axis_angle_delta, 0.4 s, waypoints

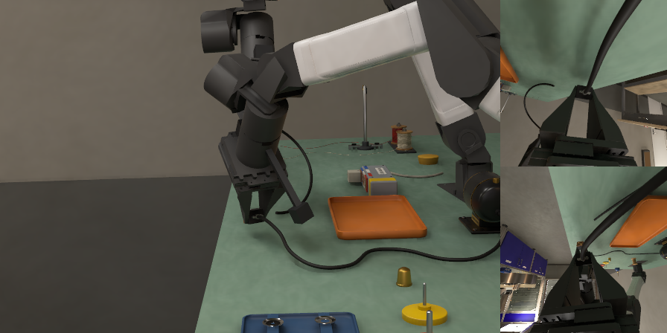R 440 -288 132, 6 59 -80, -99 -7 -12, 24. L 463 -130 34, 12 -64 -76, 97 24 -4, 24. Camera 576 1008 328, -9 -98 -19, -99 10 -4

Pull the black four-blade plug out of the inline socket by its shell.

right position: -5.5 5.1 2.0; rotation: 0.18 0.26 0.95 5.0; gripper: 1.4
left position: -0.8 -3.5 -2.0; rotation: -0.89 -0.46 0.01 7.9; gripper: 1.4
